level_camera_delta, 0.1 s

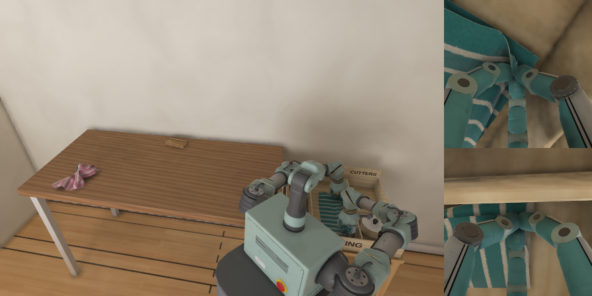R 608 1144 952, 17 98 3, -69 14 -71, 0, tips 0 -6 147, 6 4 148, -10 4 146. L 655 1144 1199, 33 94 13, 57 -30 77, 0, tips 0 5 147, 9 -9 148, -6 -4 148. Base. Camera 1880, -1 55 83, 100 2 0

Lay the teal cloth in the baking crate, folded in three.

R503500499500500500509t500516491i479488485m519490487 L504499500500500500513t500482490i479515486m521512485 B500500500
